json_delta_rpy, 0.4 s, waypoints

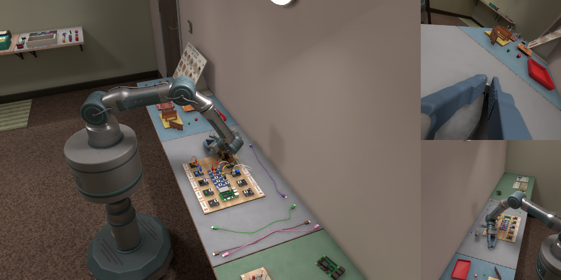R 505 -217 19, 9 89 -44, 98 0 21, 10. Base. Camera -438 -1294 1063, 54 60 -58, 73 -68 -3

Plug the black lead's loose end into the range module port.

{"arm": {"position": {"x": 2.4, "y": -5.4, "z": 16.0}, "rotation": {"roll": 0.1, "pitch": -0.9, "yaw": -0.1}, "grip": 0.08}, "base": {"forward": 0.0, "left": -0.1, "turn_left": 0.0}}
